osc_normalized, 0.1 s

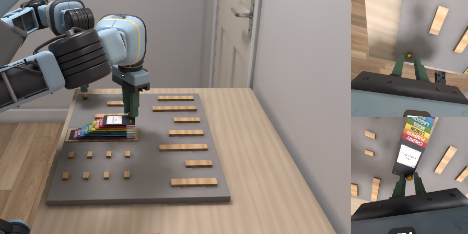R 496 78 884, 0 -1 -100, -52 85 -1, 22. L 357 310 864, 1 0 -100, -3 -100 0, 28. Base. Camera 473 -1041 1410, 12 89 -44, 99 -12 3

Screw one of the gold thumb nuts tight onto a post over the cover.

[-0.002, 0.001, -0.001, 0.008, 0.010, 0.345, 0.60, 0.000, 0.000, 0.000, 0.000, 0.000, 0.000, 0.49, 0.000, 0.000, 0.000]
